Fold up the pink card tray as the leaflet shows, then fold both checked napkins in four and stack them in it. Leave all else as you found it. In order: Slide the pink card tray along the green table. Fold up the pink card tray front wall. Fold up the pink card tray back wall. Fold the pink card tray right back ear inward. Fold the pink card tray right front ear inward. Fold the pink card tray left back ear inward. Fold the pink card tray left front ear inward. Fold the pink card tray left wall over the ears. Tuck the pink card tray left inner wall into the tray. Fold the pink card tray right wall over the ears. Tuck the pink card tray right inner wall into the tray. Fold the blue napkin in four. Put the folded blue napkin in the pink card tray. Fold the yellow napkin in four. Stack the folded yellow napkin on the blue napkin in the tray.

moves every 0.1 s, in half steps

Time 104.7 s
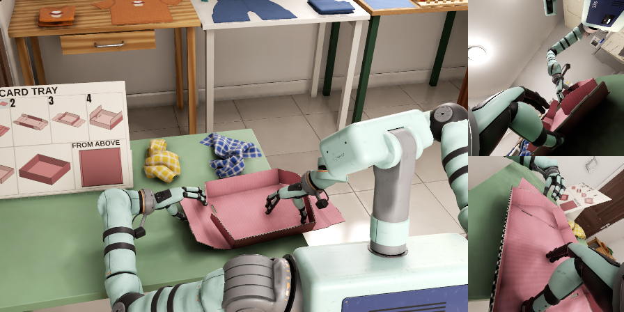C534 R543737534498600501407497536081t513493603i518589604m503589605e625652516 L483724523566571524433570476047t513492605i518432605m503432605e456728442

L513478504t501495499
L513478506
L513478506t501494499
L515478506
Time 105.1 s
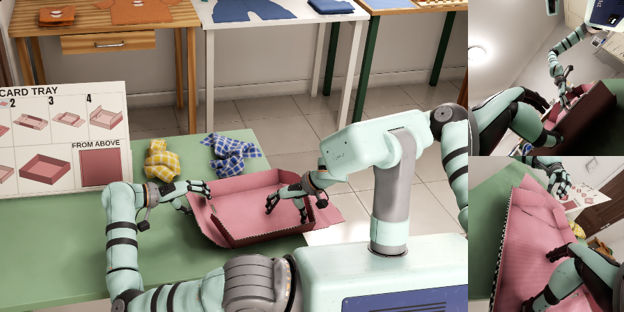C534 R543737534498600501407497536081t513493603i518589604m503589605e625651516 L486720523566571524433570476046t513490604i518432605m503432605e456727444

Rm499505500 L517478506
L519480507
L519482507
L517484508t500496500
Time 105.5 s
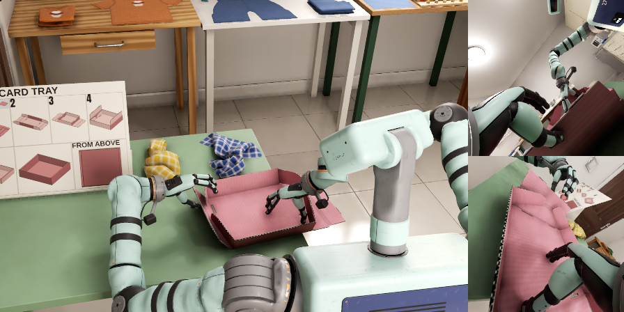C534 R543737534498600501407498536081t513493603i518589604m503589605e625651516 L490715525566571524433570476045t513489604i518432605m503432605e456727445

L517486508
Rm499506500 L517488508
L517490506
L511494505
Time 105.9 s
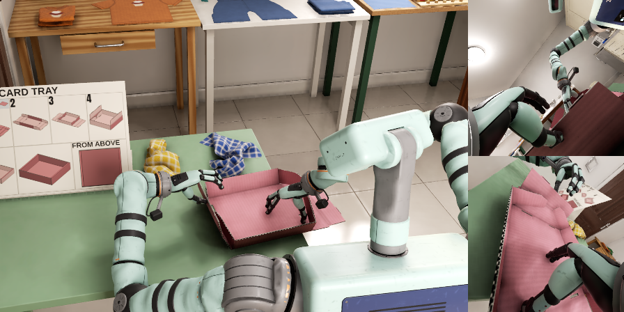C534 R543737534498600501407498536081t513493603i518589604m503590605e625651516 L493713526566571524433570476045t513489604i518432605m503432605e457726447

hold
hold
Lt500497500
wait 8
Lt499498501
hold
hold
hold
Lt500498499
hold
hold
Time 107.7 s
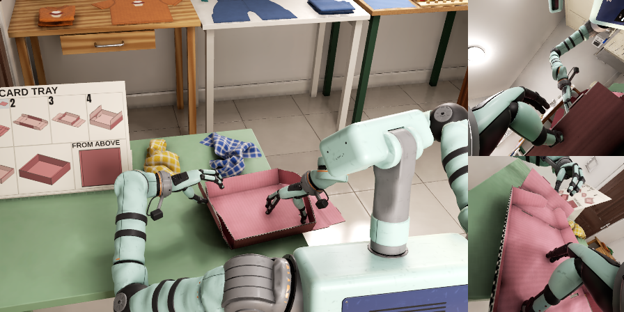C534 R543737534498600501407498536081t513493603i518589604m503590605e625651516 L493713526566571524433570476045t513489605i518432605m503432605e457726447

hold
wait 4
Rm500506501
hold
L505498503
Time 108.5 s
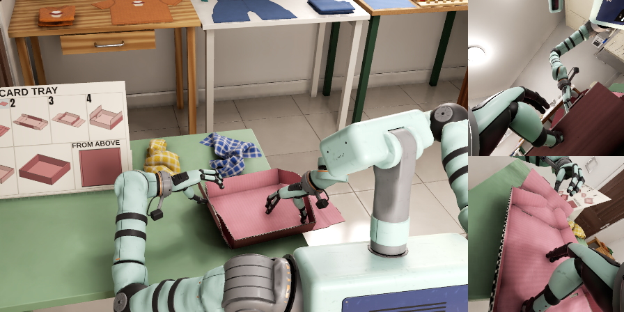C534 R543737534498600502407497536081t513493603i518589604m504590606e625652516 L494713526566571524433570476045t513489604i518432605m503432605e457726447

L509496505
Rm499505500 L513496506
L515494506
Rm499505499 L515494506
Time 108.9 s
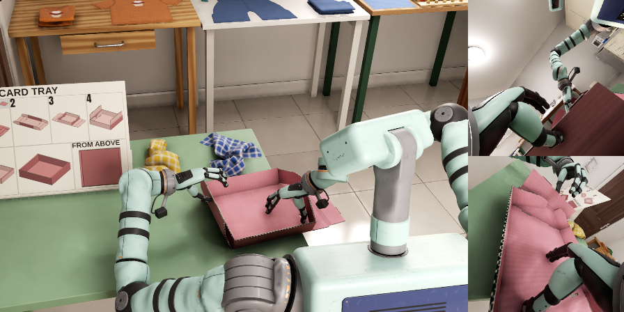C534 R543737534497600501407497536081t513493603i518589604m504591606e625652516 L496712527566571524433570476045t512490604i518432605m503432605e457727448

L515498506
Rt498501500m499504499 L515498506
R502518498 L515498506
Rt499501500 L517498508
